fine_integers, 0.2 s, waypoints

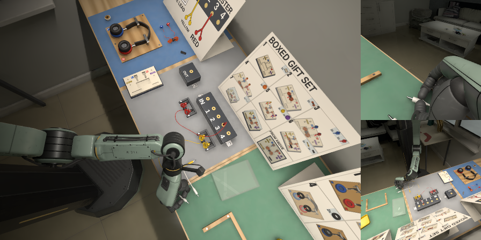R 306 -503 784, 4 -49 -87, -100 -8 0, 0, tips 23 42 128, 25 64 131, 8 53 80, -14 49 72. Camera 367 -433 1532, 22 19 -96, 67 -75 0
30551,-50288,78400,20178,-18579,5379,0,2277,4220,12846,2532,6423,13116,820,5277,7954,-1352,4935,7175

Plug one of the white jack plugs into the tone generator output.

30556,-50286,80400,20219,-18560,5291,0,2274,4508,12740,2527,6123,12903,819,5323,7788,-1349,4979,7058
